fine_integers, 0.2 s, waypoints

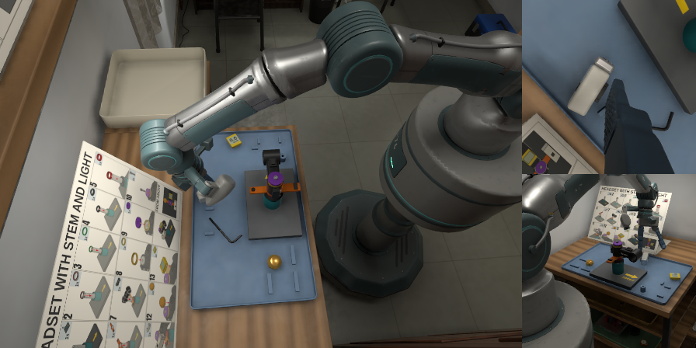R 639 244 68, -26 -17 -95, -80 59 11, 88. Camera 464 571 801, 8 -48 -88, -98 -22 3
63856,24429,6801,12910,-25158,422,8764

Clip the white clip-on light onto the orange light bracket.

64244,25047,7024,8941,-26425,-365,8763
